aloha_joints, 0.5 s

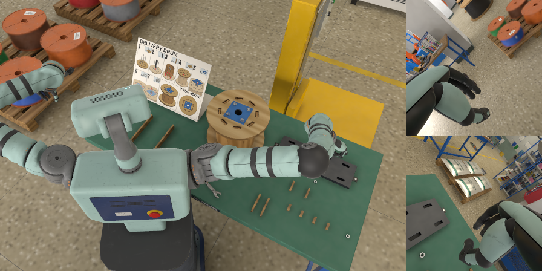R joints 59 132 -96 107 -129 71 -92, 160 -706 234, 0 0 -100, -27 -96 0, 11, tips 15 23 91, 14 56 92, 5 37 63. L joints 101 93 -87 125 122 -127 160, 398 376 348, 0 0 -100, -41 -91 0, 27, tips 13 -20 104, 18 -59 105, 3 -59 105. Torso joints 346. Base. Camera -466 -208 1289, 57 -1 -82, -3 -100 -1
[1.766, 1.621, -1.512, 2.185, 2.127, -2.224, 2.800, 0.33, 0.013, -0.020, 0.104, 0.018, -0.059, 0.105, 0.003, -0.059, 0.105, 1.037, 2.310, -1.677, 1.871, -2.256, 1.243, -1.601, 0.14, 0.015, 0.023, 0.091, 0.014, 0.056, 0.092, 0.005, 0.037, 0.063, 0.346, 0.000, 0.000, 0.000]

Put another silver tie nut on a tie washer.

[1.765, 1.621, -1.511, 2.185, 2.126, -2.224, 2.799, 0.33, 0.013, -0.020, 0.104, 0.018, -0.059, 0.105, 0.003, -0.059, 0.105, 0.982, 2.135, -1.846, 1.832, -2.348, 1.055, -1.289, 0.14, 0.014, 0.022, 0.091, 0.014, 0.056, 0.092, 0.005, 0.037, 0.063, 0.346, 0.000, 0.000, 0.001]
